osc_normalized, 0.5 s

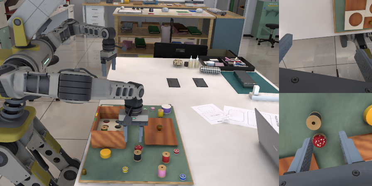R 465 -186 97, 0 0 -100, -100 7 0, 46. L 359 325 203, 0 0 -100, -40 -92 0, 110. Base. Camera 404 -1068 693, 8 91 -41, 100 -8 3

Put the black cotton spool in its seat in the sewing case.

[0.103, -0.134, -0.116, 0.000, 0.000, 0.000, 0.16, 0.000, 0.000, 0.000, 0.000, 0.000, 0.000, -1.00, 0.000, 0.000, 0.000]
